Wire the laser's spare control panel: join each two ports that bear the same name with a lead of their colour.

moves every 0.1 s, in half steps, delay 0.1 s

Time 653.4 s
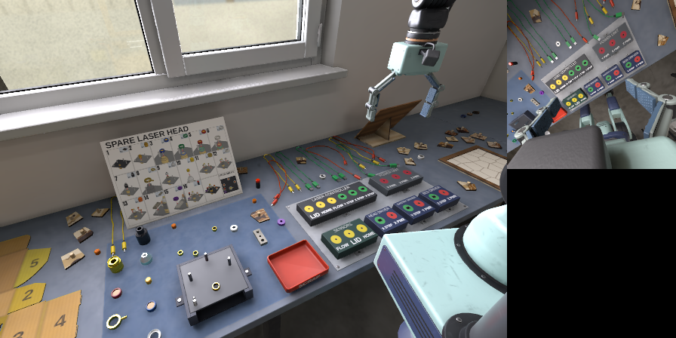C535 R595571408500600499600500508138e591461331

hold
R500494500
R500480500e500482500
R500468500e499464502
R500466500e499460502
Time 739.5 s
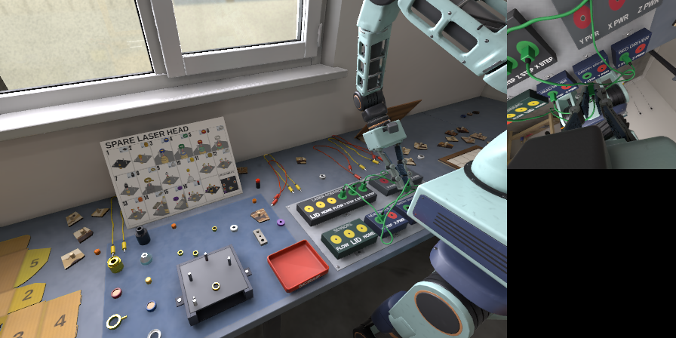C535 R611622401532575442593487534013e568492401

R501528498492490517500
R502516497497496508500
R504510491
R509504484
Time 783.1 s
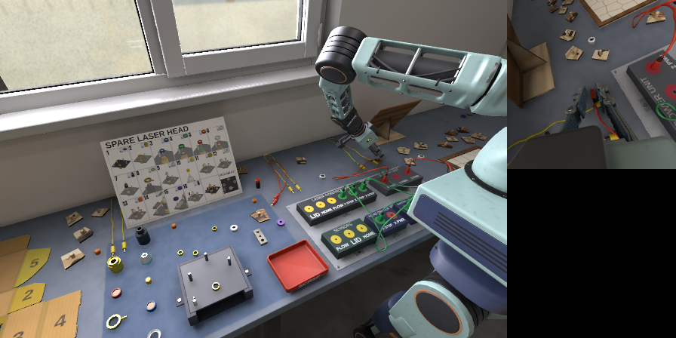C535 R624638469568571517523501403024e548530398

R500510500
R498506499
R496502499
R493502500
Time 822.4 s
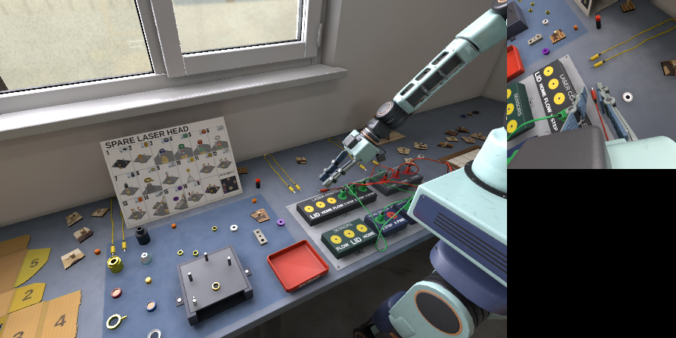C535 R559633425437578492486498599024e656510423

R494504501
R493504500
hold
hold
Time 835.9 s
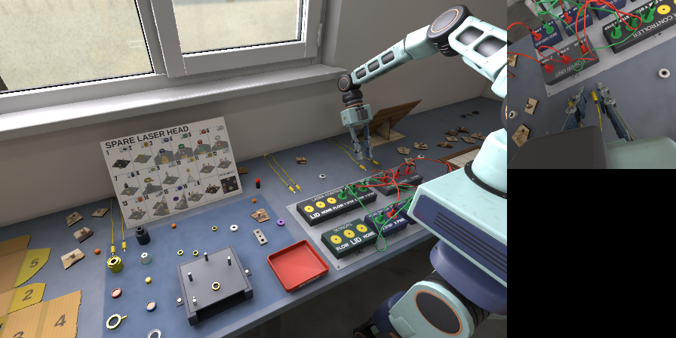C535 R604630460519582446404504472024e629525435

R500508503
R500504497
R500506493
hold
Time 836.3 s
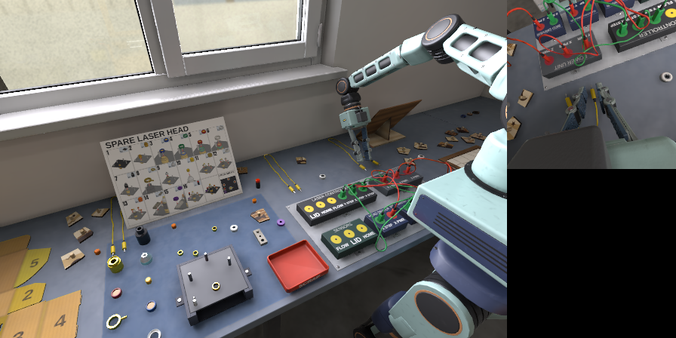C535 R604632460519581445405500467024e628529435

R501502498
hold
hold
R500506507
R500512513
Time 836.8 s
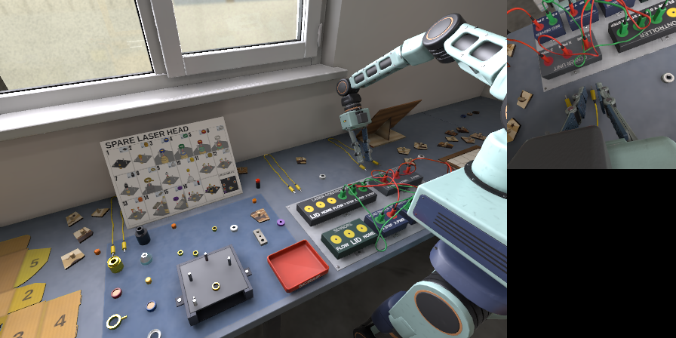C535 R605633460519581445405500467024e628529435

R502516511500502500500
R501518508
R500522503
R499522502
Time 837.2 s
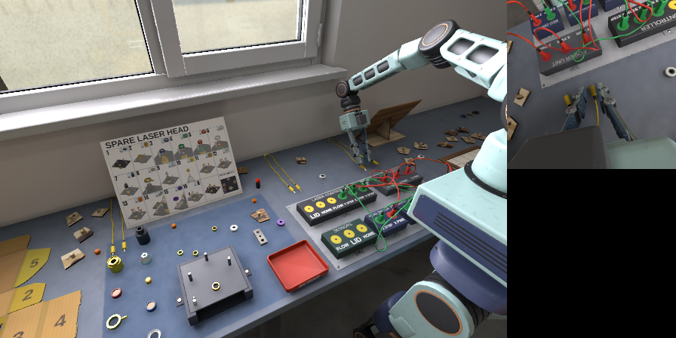C535 R605636462519581445405500468024e626533436

R499516502
R500512500
R500508500
hold
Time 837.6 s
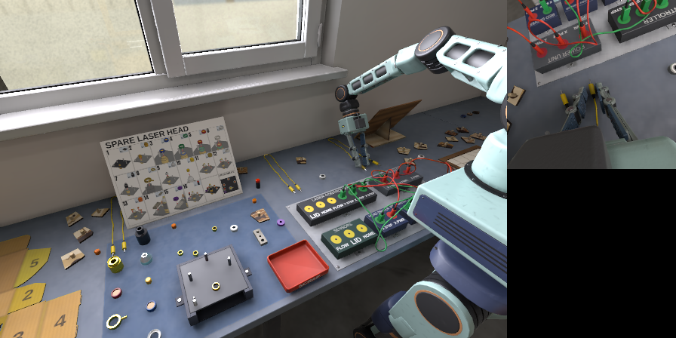C535 R605640462519581445405500468024e626536436

hold
R500500500502500501476
hold
hold
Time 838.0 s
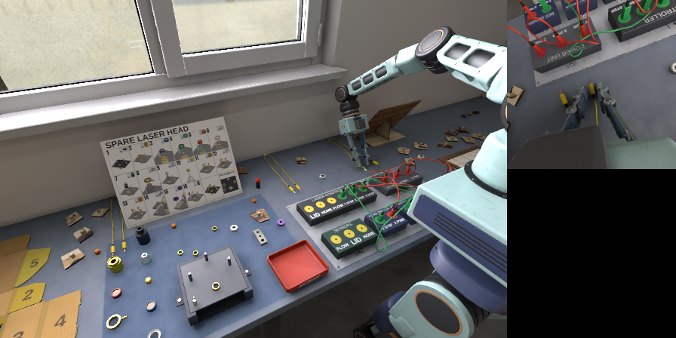C535 R605640462518582445405500468020e626536436

hold
hold
hold
hold
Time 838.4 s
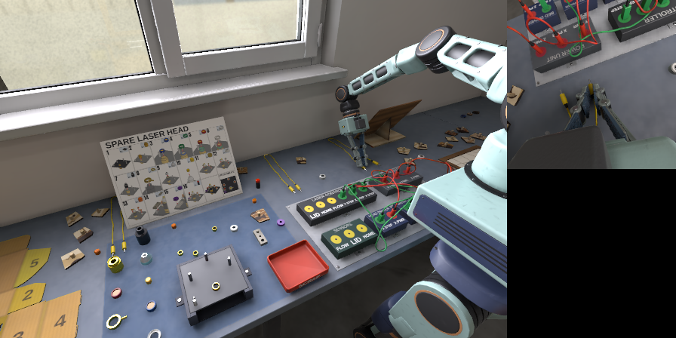C535 R605640462518582446405500468010e626535436

hold
R502492497
R504480488
R507460478
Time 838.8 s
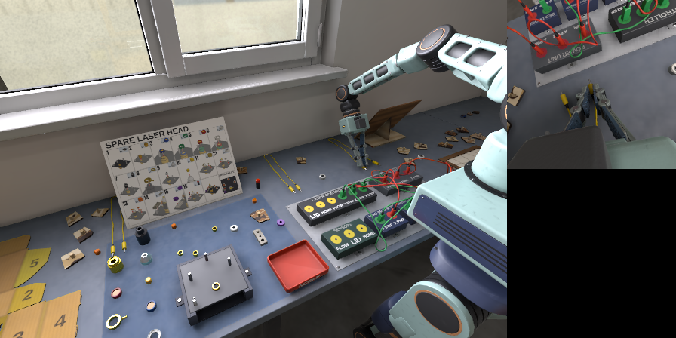C535 R605639462518582446405500468010e626535436

R510440470498500499500
R511418458498502499500
R510402450500504497500
R508392446501516488500e531404466
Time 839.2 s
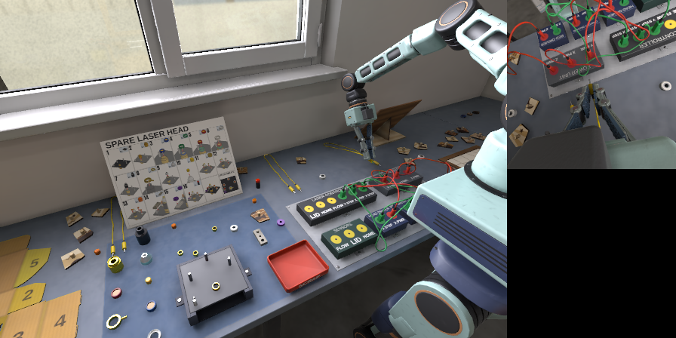C535 R607625454519582446405501469010e632520433

R502390447501532476500e513410462
R493390450502552461500
R481390448507568448500
R461398448508576439500
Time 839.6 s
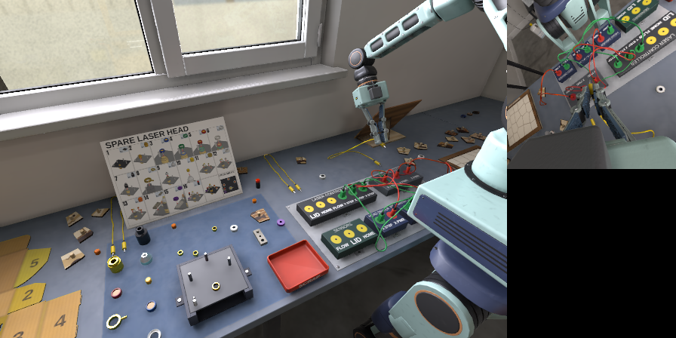C535 R607601443520580444403523498010e635499425

R441410446511576436500
R421440439511574436500
R407470431512574434500
R404496428512572434500
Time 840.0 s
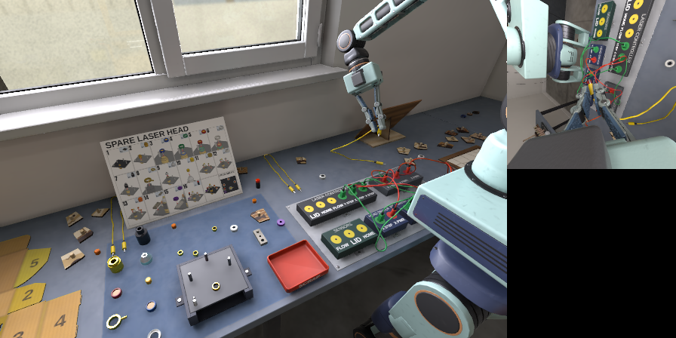C535 R593585430524575438437561549010e622484416

R406514429515570434500
R413542433517568430500
R423568443517568430500
R438594459520566430500
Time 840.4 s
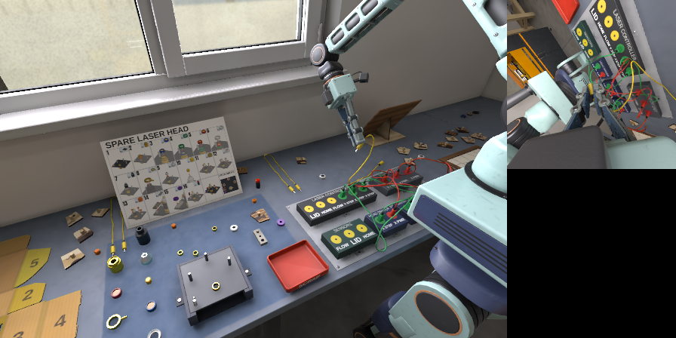C535 R575589416528570434496570572010e602485415

R450608473521566428500
R462606481524564428500
R467598490525558429500
R472584494522552437500
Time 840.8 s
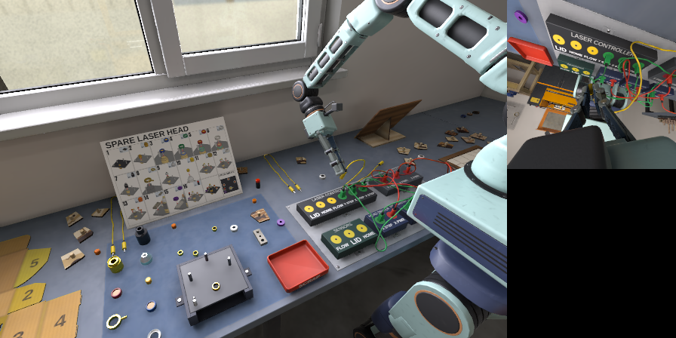C535 R562613409531563429570536562010e583501418

R478564496518542449500
R487542498514528465500
R491526498507516480500
R494514501503506492500
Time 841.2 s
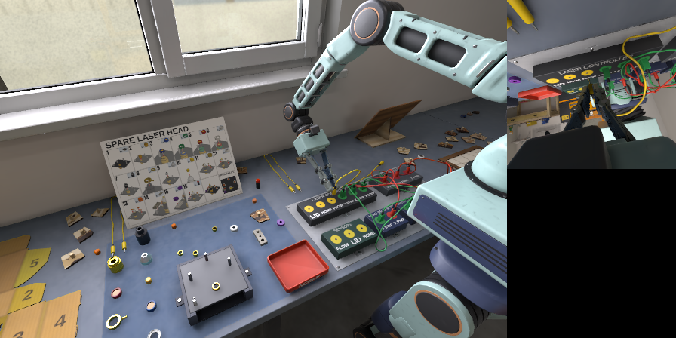C535 R558626408533560427591502542010e572516417

hold
R500502500
hold
R500500500500500500500
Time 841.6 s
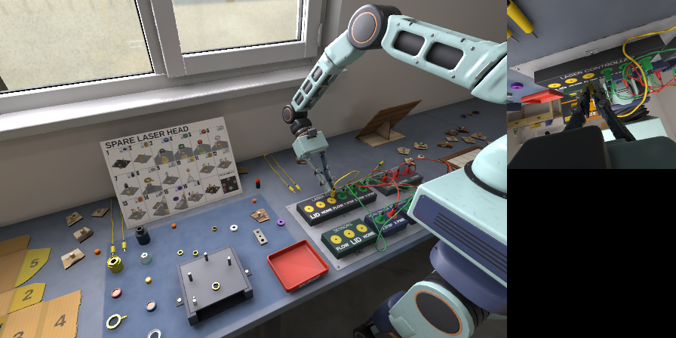C535 R557627408533560427591499541010e570518417

hold
hold
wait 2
R500502500
R500506500
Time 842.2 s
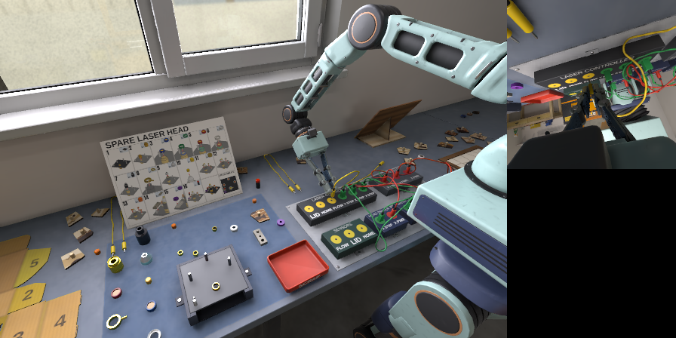C535 R557627408533560427591499541010e570518417

R500510500
R502510501
R502510501
R500512500
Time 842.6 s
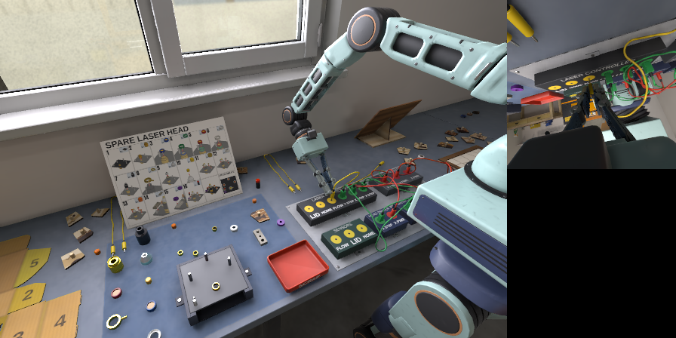C535 R557629408533559427591499541010e570519418

R500512500
R500512500
R500514500
R500514500
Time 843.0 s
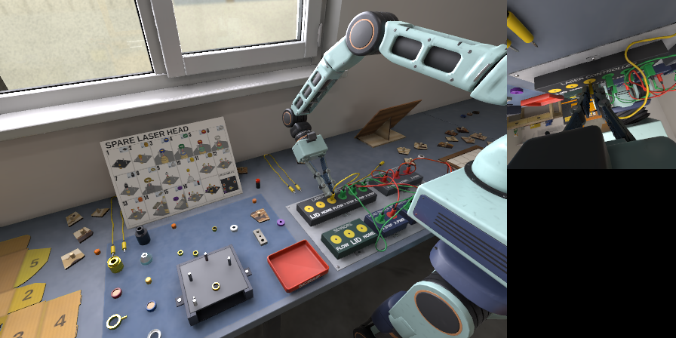C535 R557631408533559427591499541010e570521418

R500516500
R500520500
R500522500
R500522500
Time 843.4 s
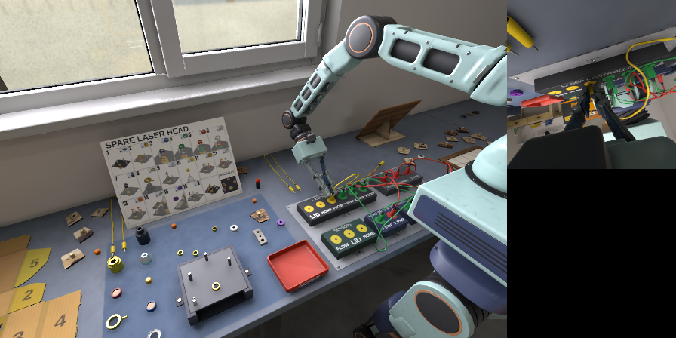C535 R557632409534558426591500541010e570524418

R500524500
R501528498
R501532498
R499502502500500500500
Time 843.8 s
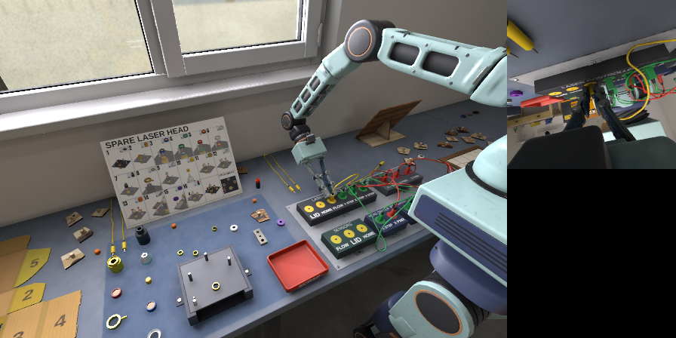C535 R557632409534557425591500541010e570525419

hold
hold
hold
hold
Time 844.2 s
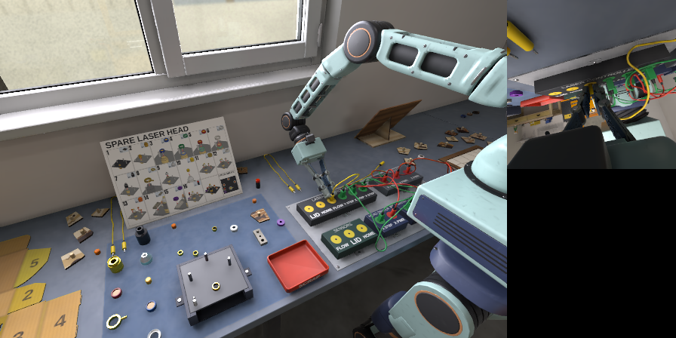C535 R557632409534556425591500541010e570526419

hold
R499500502
R499498502
hold
hold
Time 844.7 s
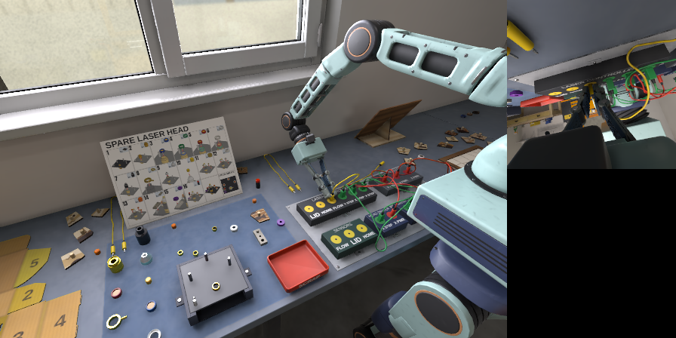C535 R557632409534557425591500541010e570525419

R499498502500500500514
hold
hold
hold
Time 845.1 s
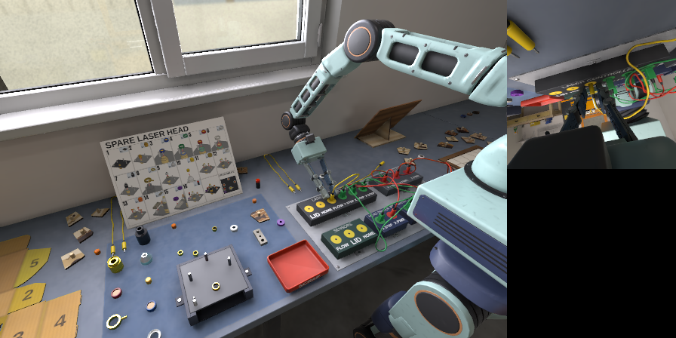C535 R557632409534557425591500541024e570525419

R498496503
R496490512
R496478525504500495500
R500460537509500484500
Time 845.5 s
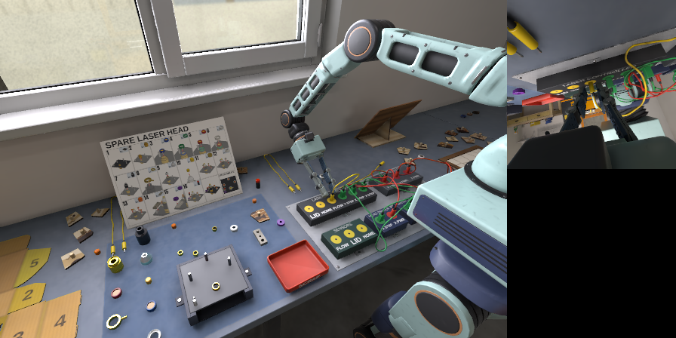C535 R557630411534557425591499541024e570525419

R512436547522498471500
R533418550536498455500
R554412555549500444500
R570420560558500446500
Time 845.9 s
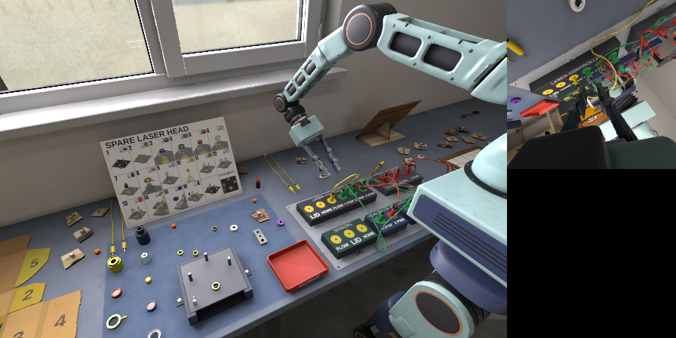C535 R562616421550560438587467538024e566517414

R583438562563500452500
R592458567570502460500
R597480570574502468500
R599500571578502476500
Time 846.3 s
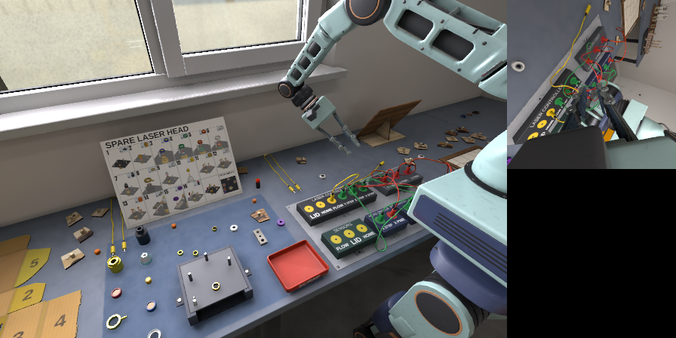C535 R580604435570564467569428509024e561502402

R600516570578504486500
R597530567578504496500
R595546563578506506500
R587560557576506515500
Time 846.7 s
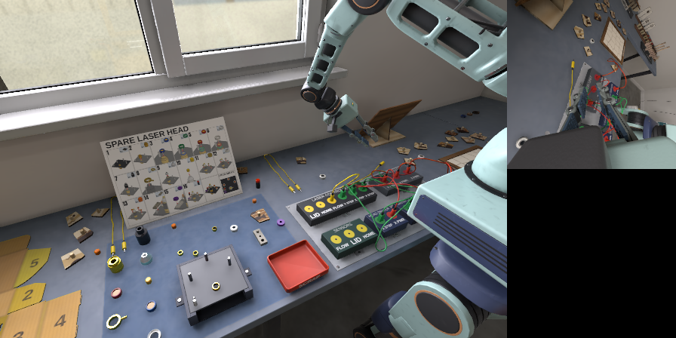C535 R601608449575566502562431464024e558495392

R582570551575506523500
R570574543572508531500
R556568532561508536500
R542558524549506534500
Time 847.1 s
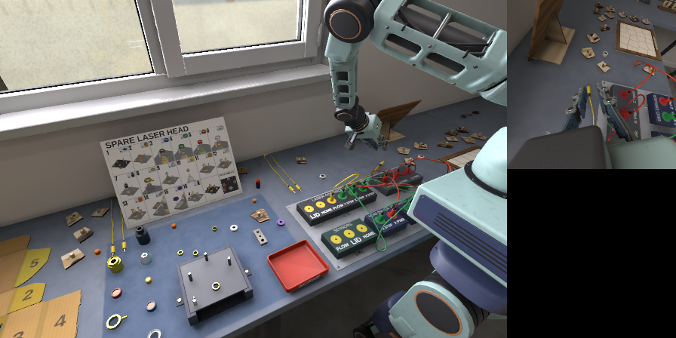C535 R618624459564569533567471431024e548506386

R529546514536504529500
R518534509521502518500
R509520504510500510500
R504512501
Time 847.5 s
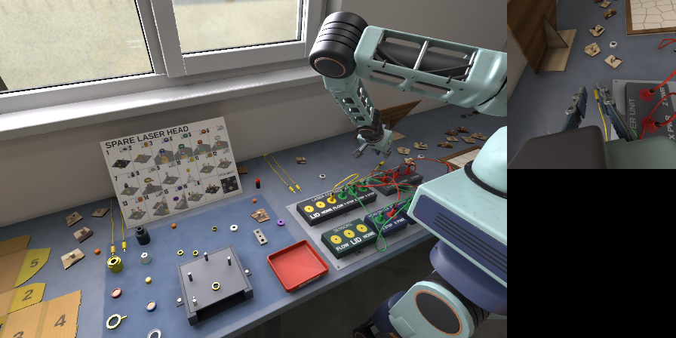C535 R624633462553570547567500426024e541522384

R503506500500500500500
R503504502
R505504504
hold
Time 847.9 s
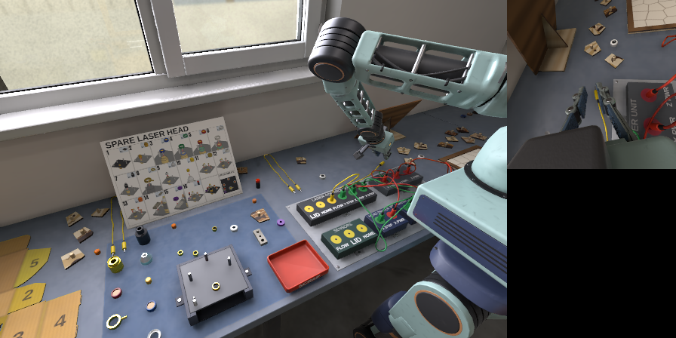C535 R624634463552571548567501426024e541524385

hold
hold
R499506492500502500500
R498512486500504500500
R500518487
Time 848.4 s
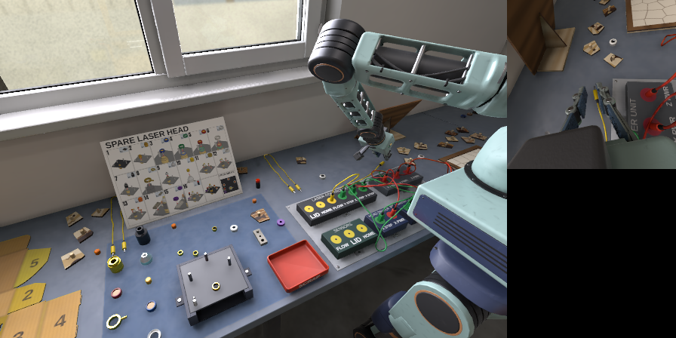C535 R624635462553571547566500425024e541525385

R499522492
R500522497
R500522500
R500518500
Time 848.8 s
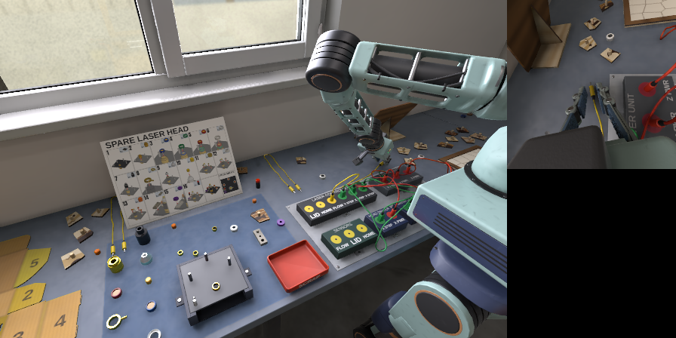C535 R624639460553570547566500425024e540529384

R500512500
R500506500
R500504500
hold
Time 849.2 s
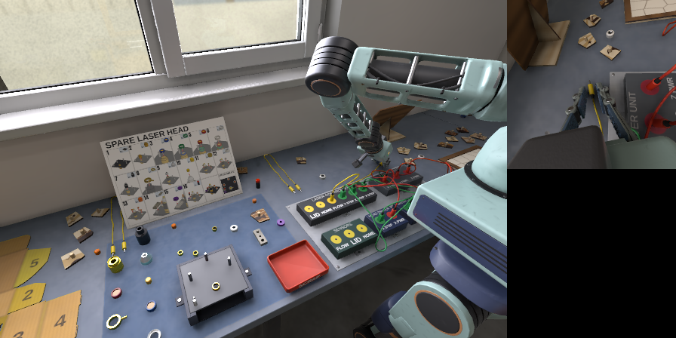C535 R624642460553570547566500425024e539532384

hold
R498502499500500500476
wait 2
R499502502
hold
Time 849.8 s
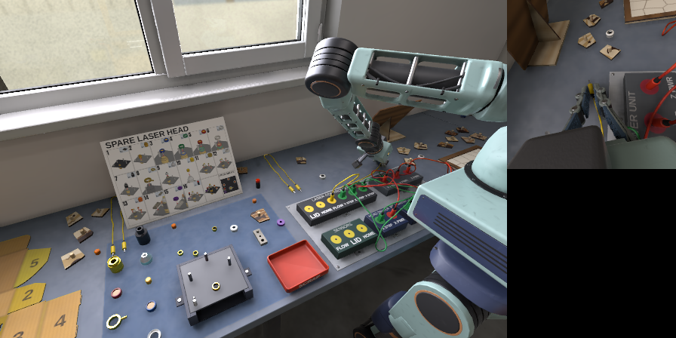C535 R624642460554570547566500425011e539532384

hold
hold
hold
hold
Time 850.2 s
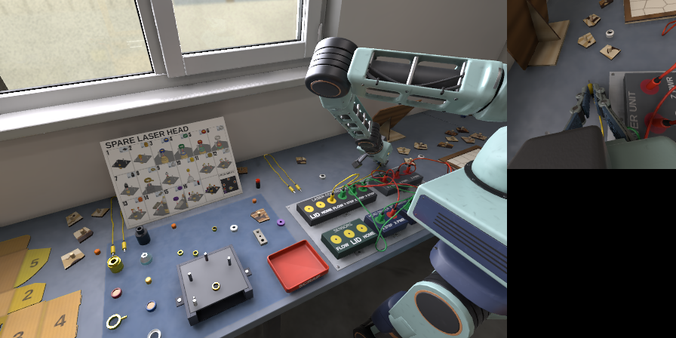C535 R624642460554570547566500425010e539532384

hold
R497490498
R495476494
R491454486
R487434478500502500500
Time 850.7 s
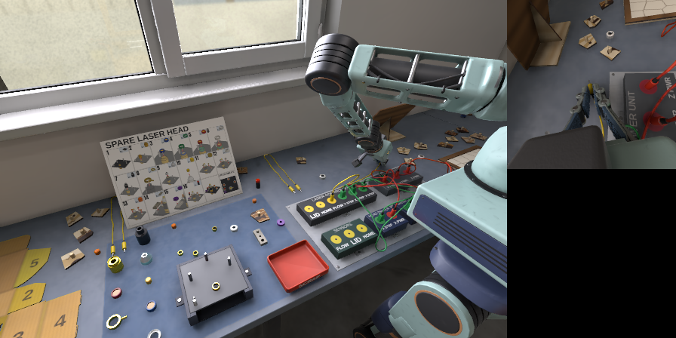C535 R624639459553570547566500425010e539529383

R483412470
R476394462
R471386456497500498500
R468384453495498494500
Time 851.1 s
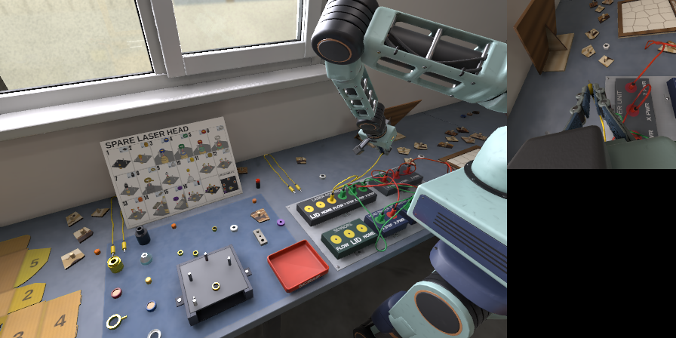C535 R619621453553571547566501425010e540510373

R463390450484494485500e554380421
R456396442471490476500
R446408435457486470500
R436426425450482470500
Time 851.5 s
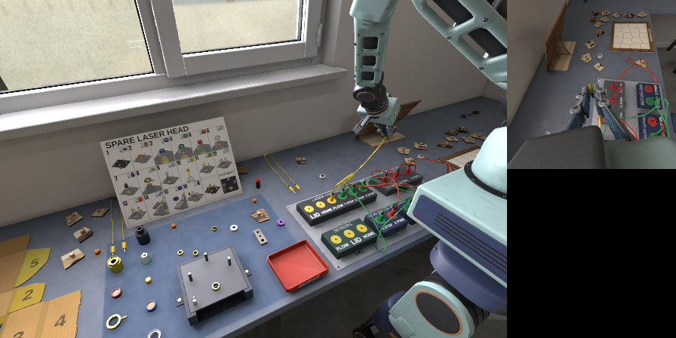C535 R611597442557571541569485429010e552483356

R429448415444482471500
R425468407444482475500
R422486404442482481500
R421498401439480484500
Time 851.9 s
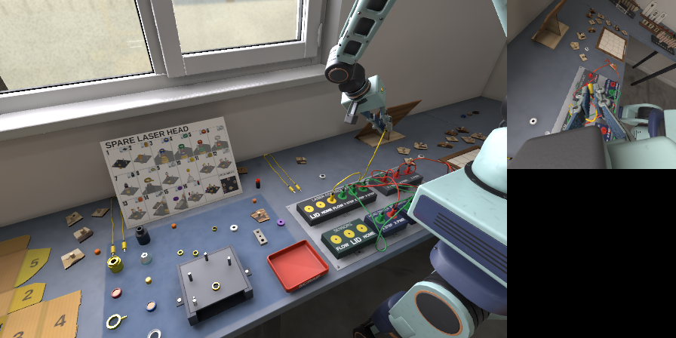C535 R596585424567571522571448453010e566469352

R421506399437480490500
R419510397438482496500
R423518400439482502500
R424530401438482506500
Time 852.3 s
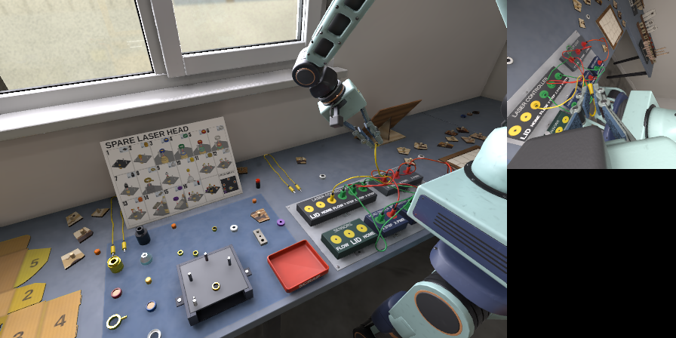C535 R579585402570571501571430492010e565470354

R426548402437482510500
R430566410439480514500
R439584422442480521500e457550538
R445600434444482525500
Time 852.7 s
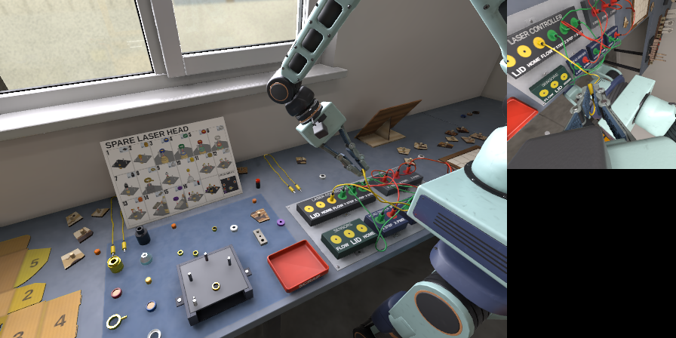C535 R563594382567571479573440533010e558477360

R456604449447482530500
R463600462449482534500
R469584474458484533500
R478570483466486529500
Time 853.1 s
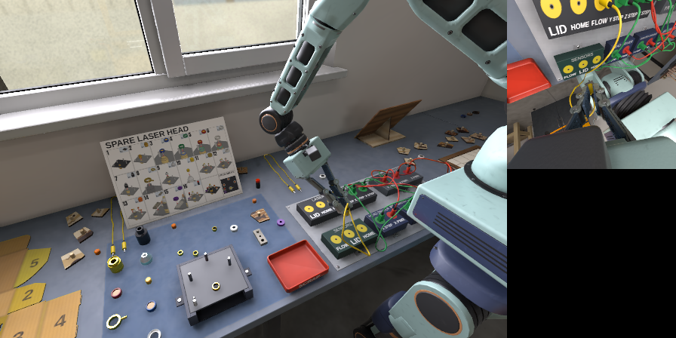C535 R553615371557571460575475562010e550490372

R484548491479492522500
R491530496490496513500
R495516496
R497508498499500502500
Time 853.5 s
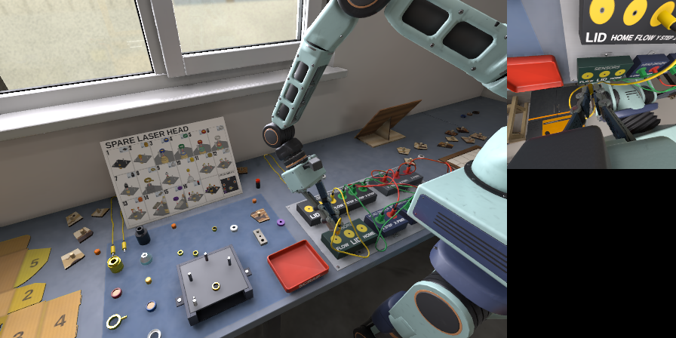C535 R549626368549572451572499570010e549498381

hold
hold
hold
R502502501
R502506501
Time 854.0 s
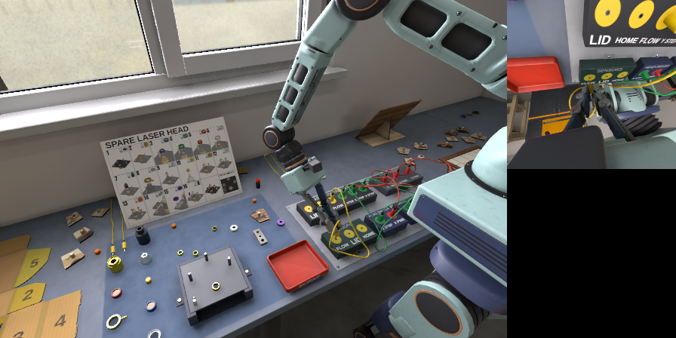C535 R549627368549572450572500570010e549499382

R501508498
R501508498
R500510500
R500512500
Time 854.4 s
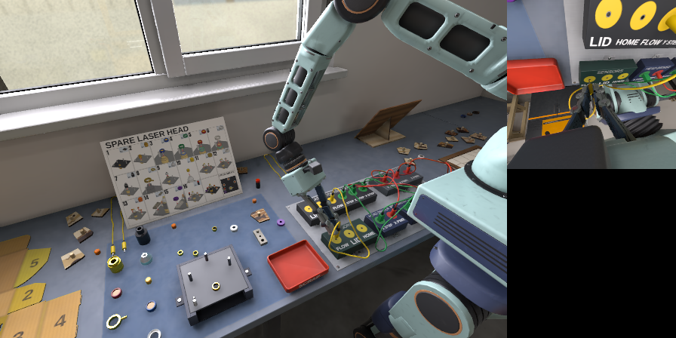C535 R549628368549572450572500570010e549500382

R500516500
R500520500
R500526500
R500530500
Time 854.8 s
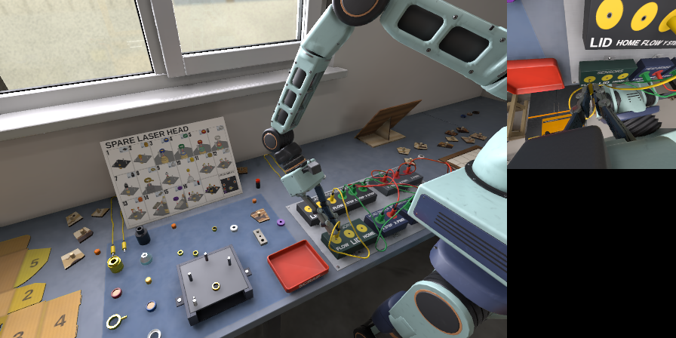C535 R549628368550570449572500570010e548501383

R500500500502500501500
hold
R502500497503500502500
R501502498
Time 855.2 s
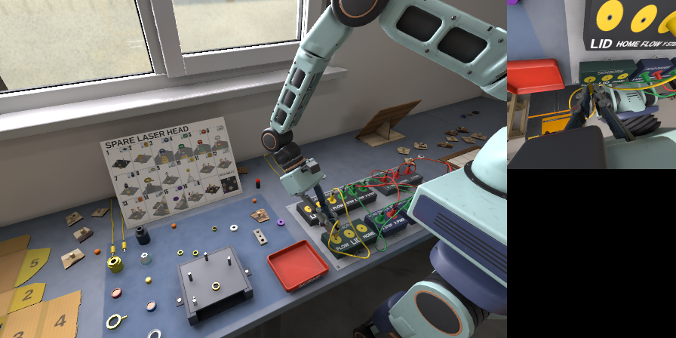C535 R549628368550570449572500570010e548501383

hold
hold
R500498500503502502500
hold
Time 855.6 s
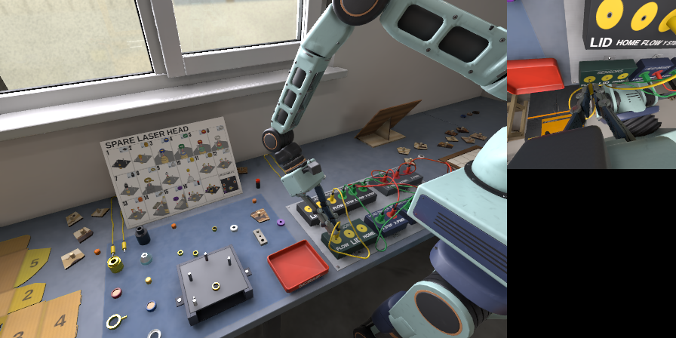C535 R549628368550571450572500570010e548501382

R503496500
R503498502
R502502504
R502506501
